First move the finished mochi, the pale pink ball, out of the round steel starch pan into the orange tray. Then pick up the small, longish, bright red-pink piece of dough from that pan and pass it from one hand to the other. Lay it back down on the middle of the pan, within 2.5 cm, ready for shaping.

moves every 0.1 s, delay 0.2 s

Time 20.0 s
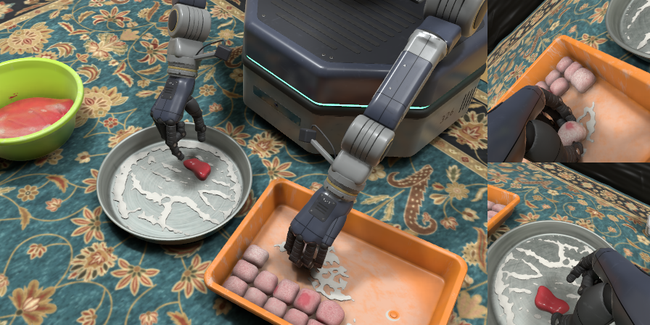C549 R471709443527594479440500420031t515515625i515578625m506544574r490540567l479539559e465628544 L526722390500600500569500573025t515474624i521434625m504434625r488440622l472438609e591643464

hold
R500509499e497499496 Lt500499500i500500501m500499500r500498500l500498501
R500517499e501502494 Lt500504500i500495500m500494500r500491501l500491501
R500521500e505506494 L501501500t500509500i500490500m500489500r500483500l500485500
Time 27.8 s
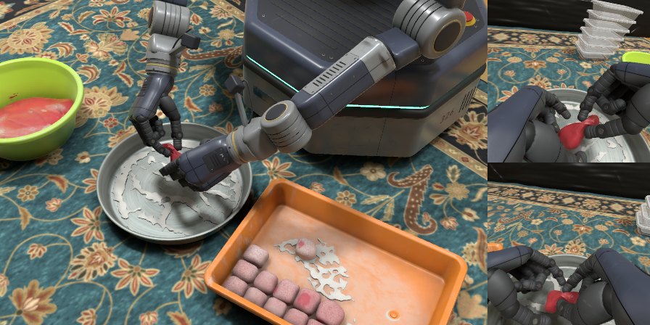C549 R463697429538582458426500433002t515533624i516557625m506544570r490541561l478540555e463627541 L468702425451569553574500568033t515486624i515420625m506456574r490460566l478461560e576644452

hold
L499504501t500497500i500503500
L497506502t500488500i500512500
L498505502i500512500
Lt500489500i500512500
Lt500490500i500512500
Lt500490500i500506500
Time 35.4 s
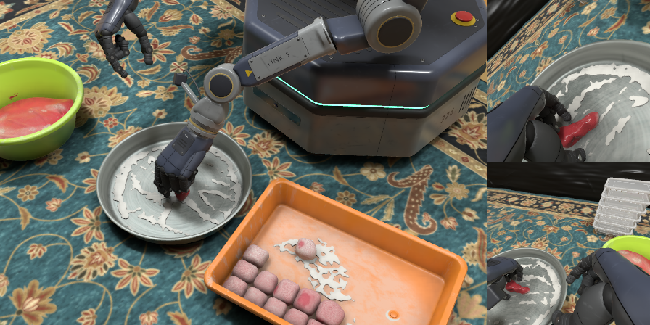C549 R444680469538582458426500433027t515517625i515576626m506544574r490541566l479539560e450593570 L465720427500600500574500567027t515483625i515424625m506456574r490460565l478460559e558641451

L515467506502506497500
L526479509503510494500
L534493513504514492500
L537501514505515492500
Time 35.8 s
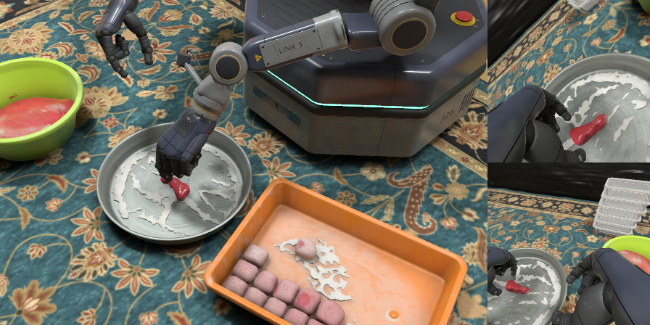C549 R444680469538582458426500433027t515517625i515576626m506544574r490541566l479539560e450593570 L470707429502600502578497563028t515483625i515424625m506456574r490460566l479461559e569643452

L536503514505515492500
L536503514504514492500
L534502513504513492500
L527502510503511494500
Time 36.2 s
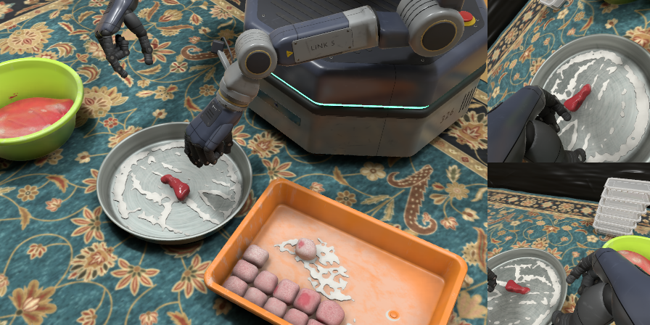C549 R444680469538582458426500433027t515517625i515576626m506544574r490541566l479539560e450593570 L487706435516599507588483544028t515483625i515424625m506456574r490460566l479461559e580644454

L518502507502508496500
L509502504
L503501501501501499500
hold
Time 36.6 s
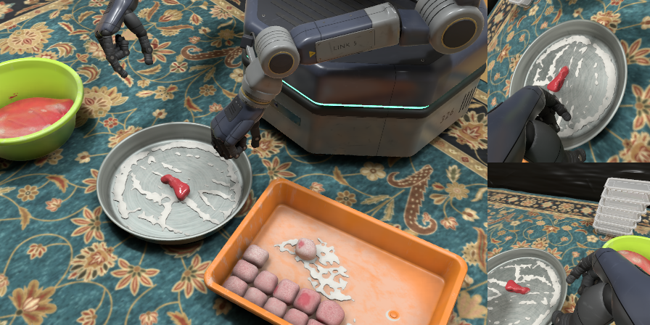C549 R444680469538582458426500433027t515517625i515576626m506544574r490541566l479539560e450593570 L497707439524597507592475530028t515483625i515424625m506456574r490460566l479461559e586644455

hold
hold
hold
hold
hold
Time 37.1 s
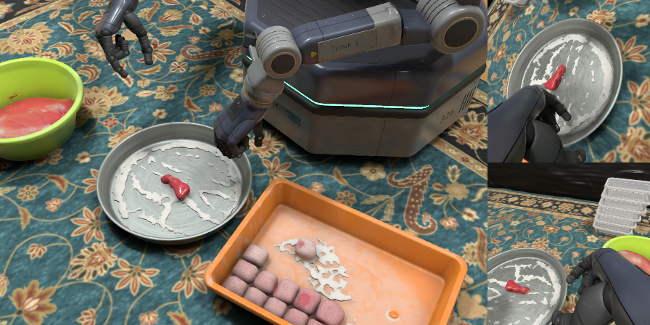C549 R444680469538582458426500433027t515517625i515576626m506544574r490541566l479539560e450593570 L498707439525597508592474529028t515483625i515424625m506456574r490460566l479461559e585644455

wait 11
Le501500496
Le501500495
Le501500494
L500503500t500494499i500505500e501500493
L500510500e501500491
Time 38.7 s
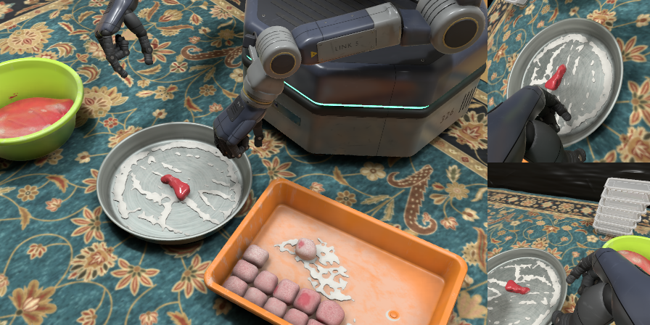C549 R444680469538582458426500433027t515518625i515576626m506544574r490541566l479539560e450593570 L498707439525597508592474529028t515483625i515424625m506456574r490460566l479461559e585644455

L501518498t500495500i500505500
L503526498500501500500t500497500i500505500
L504531498t500497500i500505500
L503529499t500496500i500505500
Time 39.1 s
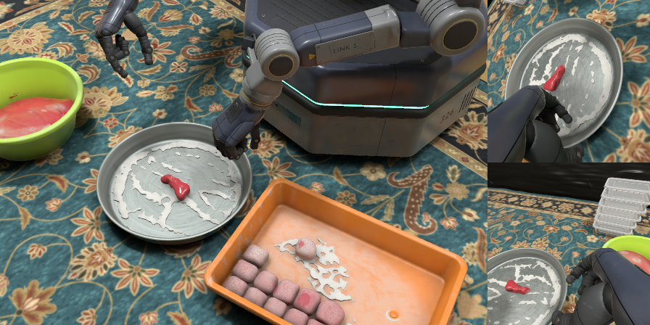C549 R444680469538582458426500433027t515517625i515576626m506544574r490541566l479539560e450593570 L497710439524597508592475529019t515477624i515430625m506456574r490460566l479461559e585644453

L500518500i500505500e499499484
L499507501t500496500i500505500e500499490
Lt499496500i500505500e501500498
L499501500t500496500i501505500
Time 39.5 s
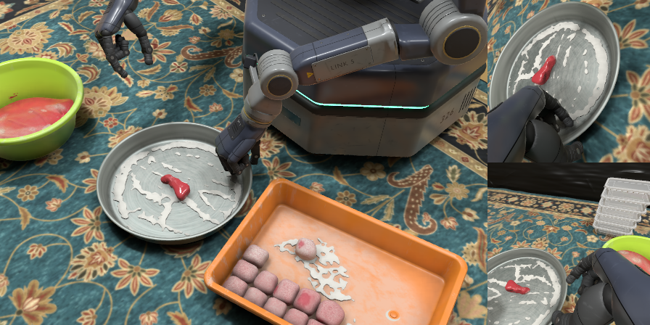C549 R444680469538582458426500433027t515517625i515576626m506544574r490541566l479539560e450593570 L498719439525597508592474528012t515473624i515435625m506456574r490460566l479461559e585644447

Lt500496500i501505500
Lt500496500i500505500
Lt500496500i500505500
Lt500496500i500501500
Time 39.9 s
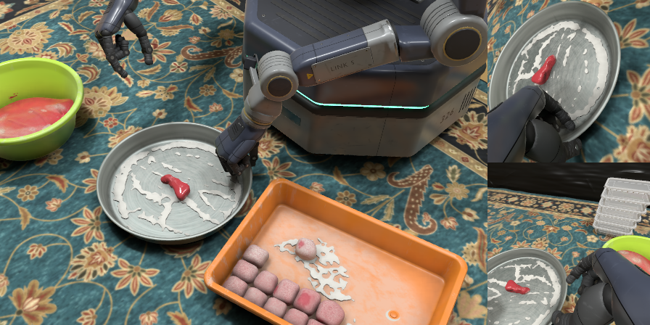C549 R444680469538582458426500433027t515517625i515576626m506544574r490541566l479539560e450593570 L498719439525597508592474529003t515468624i516442626m506456574r490460566l479461559e585644446

Lt500496500
Lt500496500
L498501500t500495500
L491501497499500501500t500495499i501508498m500500499
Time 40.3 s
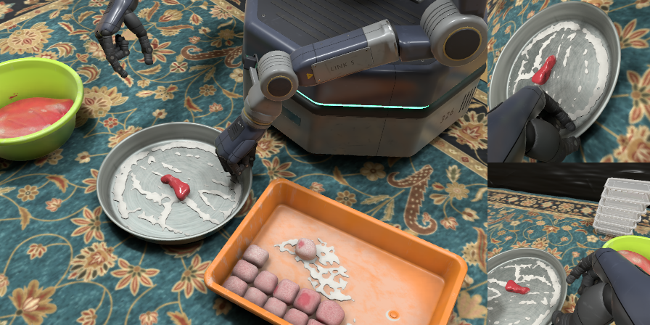C549 R444680469538582458426500433027t515517625i515576626m506544574r490541566l479539560e450593570 L498719439525597508592474529000t515463625i516442626m506456575r490460566l479461559e585644446

L482501495499501503500t501487495i502515495m500500497r500500497l500499498
L474501492499500505500t502479491i504521491l500500497
L468501490499500505500m500500497r500500497l501500497
L465500489498500506500t502480492i504520491m500500497r500500497l501500498
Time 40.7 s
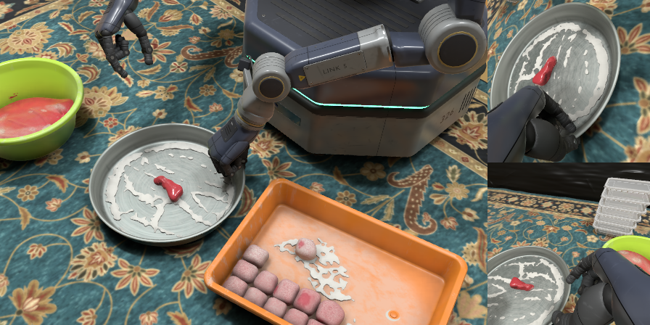C549 R444680469538582458426500433027t515517625i515576626m506544574r490541566l479539560e450593570 L491719436521598506593478529000t515461624i516445625m506456572r490460564l479461558e580642436

L463500489498500506500t502481492m500500497l501499498
L463500490499500506500m500500497r500500497l500500498
L463500489499500506500m500500497l500500498
L463500489498500506500m500500497r499500497l500500498
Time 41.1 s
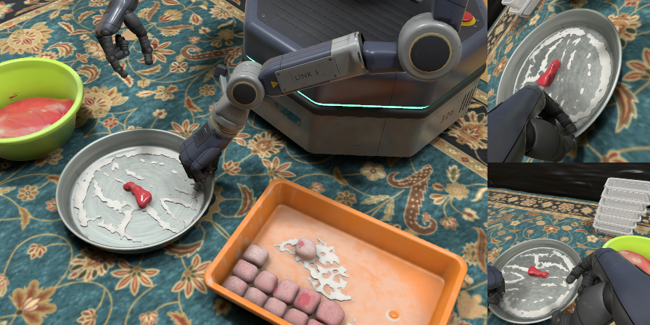C549 R444680469538582458426500433027t515517625i515576626m506544574r490541566l479539560e450593570 L477719432514599504595486529000t515461624i516446625m506456569r491460561l479460555e570639429

L464500489498500506500
L467500491499500506500m500500497r500499498l500499498
L471499492499500505500
L478500493499500504500
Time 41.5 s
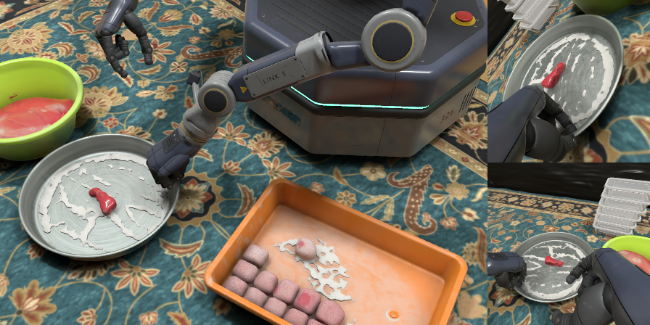C549 R444680469538582458426500433027t515517625i515576626m506544574r490541566l479539560e450593570 L459719427504600501596496529000t515460624i517447625m506456565r490460558l479460552e552632426

L485500495499500503500i503518492m500499498r499499499l500499499
L492500497
hold
Lr500498499
